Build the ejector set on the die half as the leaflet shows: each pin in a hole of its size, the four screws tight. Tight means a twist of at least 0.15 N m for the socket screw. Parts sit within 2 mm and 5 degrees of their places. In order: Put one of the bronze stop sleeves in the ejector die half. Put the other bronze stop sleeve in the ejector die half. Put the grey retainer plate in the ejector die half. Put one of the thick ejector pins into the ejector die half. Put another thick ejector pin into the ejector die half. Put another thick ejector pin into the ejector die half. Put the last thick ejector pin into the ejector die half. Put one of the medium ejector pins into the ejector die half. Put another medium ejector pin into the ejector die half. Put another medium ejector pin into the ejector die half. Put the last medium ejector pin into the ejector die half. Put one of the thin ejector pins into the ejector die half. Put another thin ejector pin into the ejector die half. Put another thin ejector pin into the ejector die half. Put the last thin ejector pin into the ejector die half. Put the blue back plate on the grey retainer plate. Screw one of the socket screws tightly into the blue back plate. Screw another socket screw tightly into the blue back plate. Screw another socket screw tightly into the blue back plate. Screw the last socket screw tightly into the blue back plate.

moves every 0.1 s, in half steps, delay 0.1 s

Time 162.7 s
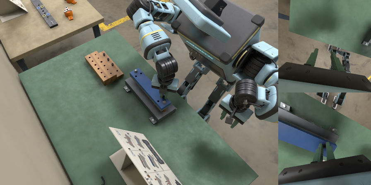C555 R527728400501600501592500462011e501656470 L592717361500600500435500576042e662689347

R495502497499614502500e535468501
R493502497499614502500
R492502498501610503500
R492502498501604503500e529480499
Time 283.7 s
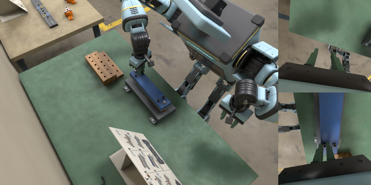C555 R500728438500600500433500426011e487649509 L592717361500600500435500576042e662689347

hold
R501506498500450500510e458556504
R504506497501400498506e424610506
R498502499499384497500e431618501
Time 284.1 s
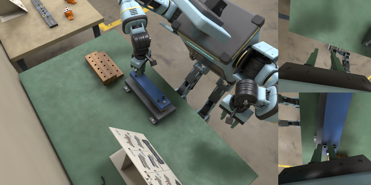C555 R500728437499600501453500412020e483653510 L592717361500600500435500576042e662689347

R496498500498382499500
R499500502498382499500
R502500501500382500500
R500500500500382500500
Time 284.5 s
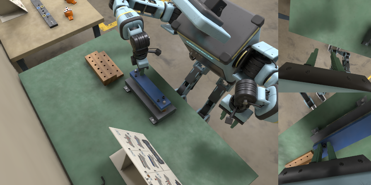C555 R500728438500600500539500408017e473671510 L592717361500600500435500576042e662689347

R498500499500380500500e493520497
R498500499500382500500
R500500500501384498500
R500500500501388498500e496512500
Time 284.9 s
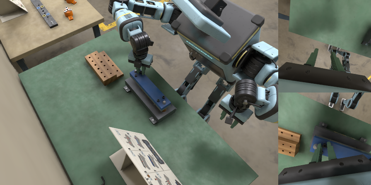C555 R499728437499600501596501473017e472676509 L592717361500600500435500576042e662689347

R500500500498392499500e500502500
R500500500498390499500
R500500500500386500500e497512496
R500500500500384500500
